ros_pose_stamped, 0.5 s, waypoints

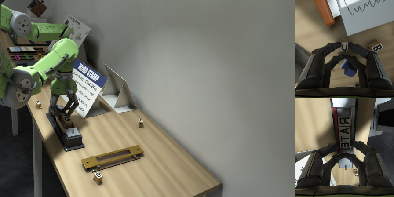R 356 -1 67, 0 0 -100, -98 19 0, 19, tips 18 -16 146, 18 18 147, -18 4 146, -18 -7 146. L 566 404 26, 0 0 -100, 51 86 0, 13, tips 18 14 146, 18 -15 146, -18 -6 146, -18 7 146. Base. Camera -80 -794 600, 69 59 -43, 70 -69 18
right_pose: {position: {x: 0.3563, y: -0.0015, z: 0.0669}, orientation: {x: -0.636, y: 0.772, z: 0.000, w: 0.001}}
right_gripper: {position: 0.0188}
right_thumb: {thumb_x: 0.0184, thumb_y: -0.0164, thumb_z: 0.1464}
right_index: {index_x: 0.0184, index_y: 0.0184, index_z: 0.1465}
right_middle: {middle_x: -0.0184, middle_y: 0.0041, middle_z: 0.1463}
right_ring: {ring_x: -0.0184, ring_y: -0.0068, ring_z: 0.1459}
left_pose: {position: {x: 0.5658, y: 0.4040, z: 0.0260}, orientation: {x: -0.265, y: -0.964, z: 0.002, w: 0.000}}
left_gripper: {position: 0.0131}
left_thumb: {thumb_x: 0.0184, thumb_y: 0.0141, thumb_z: 0.1462}
left_index: {index_x: 0.0184, index_y: -0.0149, index_z: 0.1462}
left_middle: {middle_x: -0.0184, middle_y: -0.0060, middle_z: 0.1464}
left_ring: {ring_x: -0.0184, ring_y: 0.0067, ring_z: 0.1463}
base: {forward: 0.0000, left: 0.0000, turn_left: 0.000}

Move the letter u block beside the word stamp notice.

right_pose: {position: {x: 0.3561, y: -0.0015, z: 0.0665}, orientation: {x: -0.636, y: 0.772, z: -0.001, w: 0.001}}
right_gripper: {position: 0.0242}
right_thumb: {thumb_x: 0.0184, thumb_y: -0.0198, thumb_z: 0.1465}
right_index: {index_x: 0.0184, index_y: 0.0218, index_z: 0.1469}
right_middle: {middle_x: -0.0184, middle_y: 0.0075, middle_z: 0.1467}
right_ring: {ring_x: -0.0184, ring_y: -0.0102, ring_z: 0.1465}
left_pose: {position: {x: 0.5305, y: 0.3804, z: 0.0699}, orientation: {x: -0.378, y: -0.926, z: 0.002, w: -0.001}}
left_gripper: {position: 0.0000}
left_thumb: {thumb_x: 0.0184, thumb_y: 0.0046, thumb_z: 0.1422}
left_index: {index_x: 0.0184, index_y: -0.0005, index_z: 0.1403}
left_middle: {middle_x: -0.0184, middle_y: 0.0076, middle_z: 0.1388}
left_ring: {ring_x: -0.0184, ring_y: -0.0070, ring_z: 0.1388}
base: {forward: 0.0001, left: 0.0001, turn_left: 0.000}
